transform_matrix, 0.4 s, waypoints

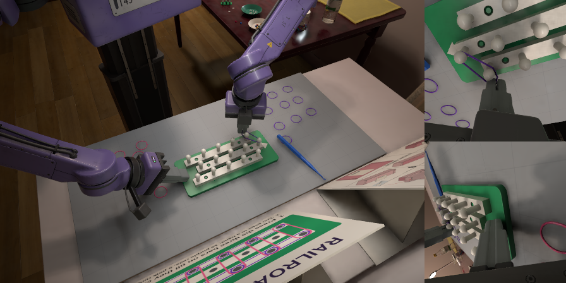R 444 -158 32, 20 76 -62, -15 -61 -78, 0. L 437 50 53, -10 9 -99, -70 -71 0, 2. Base. Camera 760 -313 612, -48 38 -79, 64 77 -1
right matrix: 0.968 -0.152 0.198 0.444 -0.249 -0.605 0.756 -0.158 0.005 -0.781 -0.624 0.032; gripper: 0.000
left matrix: 0.708 -0.700 -0.096 0.437 -0.694 -0.715 0.092 0.050 -0.133 0.001 -0.991 0.053; gripper: 0.002
base: 0.000 0.000 0.000

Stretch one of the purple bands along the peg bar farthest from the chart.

right matrix: 0.969 -0.158 0.192 0.443 -0.248 -0.616 0.748 -0.157 0.000 -0.772 -0.636 0.023
left matrix: 0.706 -0.700 -0.104 0.446 -0.694 -0.714 0.092 0.059 -0.139 0.007 -0.990 0.051; gripper: 0.003
